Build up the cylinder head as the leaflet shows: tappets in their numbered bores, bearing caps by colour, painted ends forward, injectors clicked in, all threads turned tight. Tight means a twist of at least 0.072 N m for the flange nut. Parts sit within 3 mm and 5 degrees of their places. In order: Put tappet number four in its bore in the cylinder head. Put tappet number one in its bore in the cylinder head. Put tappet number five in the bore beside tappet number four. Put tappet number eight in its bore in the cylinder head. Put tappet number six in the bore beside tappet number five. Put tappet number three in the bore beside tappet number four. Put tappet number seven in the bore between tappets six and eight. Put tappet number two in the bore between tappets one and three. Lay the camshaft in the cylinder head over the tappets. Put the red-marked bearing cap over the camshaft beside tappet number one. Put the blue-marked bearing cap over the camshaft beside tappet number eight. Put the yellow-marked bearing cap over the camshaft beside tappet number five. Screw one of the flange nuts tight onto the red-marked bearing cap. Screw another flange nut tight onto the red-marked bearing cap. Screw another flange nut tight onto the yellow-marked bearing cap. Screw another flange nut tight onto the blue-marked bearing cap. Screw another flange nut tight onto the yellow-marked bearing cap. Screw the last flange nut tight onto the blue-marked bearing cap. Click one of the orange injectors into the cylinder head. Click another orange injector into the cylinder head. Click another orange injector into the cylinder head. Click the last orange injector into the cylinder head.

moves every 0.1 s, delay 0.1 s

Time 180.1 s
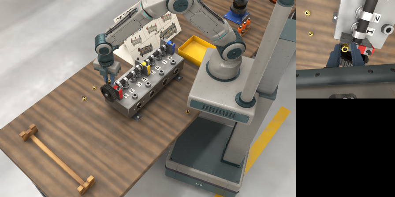C553 R455779487500600500599500483022e528672499

R500500500499443500500
R500500500499443499500
R500500500500443500500
R500500500500443500500
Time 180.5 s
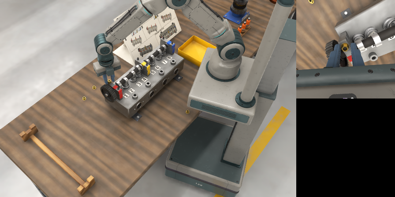C553 R455779487500600500579500561022e527672506

R500500500500443500500
R499500501499443500500
R500500500499443499500e495506521
R500500500500443499500
